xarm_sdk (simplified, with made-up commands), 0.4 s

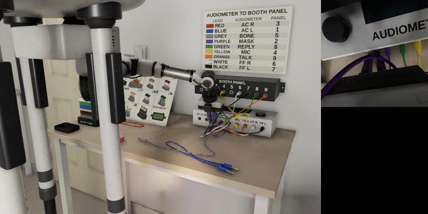R 802 -178 48, 35 0 -94, 0 -100 0, 12. Base. Camera -361 -603 438, 82 51 -26, 52 -85 -1
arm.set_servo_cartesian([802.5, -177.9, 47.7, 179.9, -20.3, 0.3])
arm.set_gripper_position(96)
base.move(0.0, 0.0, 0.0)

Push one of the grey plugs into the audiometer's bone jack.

arm.set_servo_cartesian([801.7, -177.2, 48.2, 179.8, -20.8, 0.4])
arm.set_gripper_position(181)
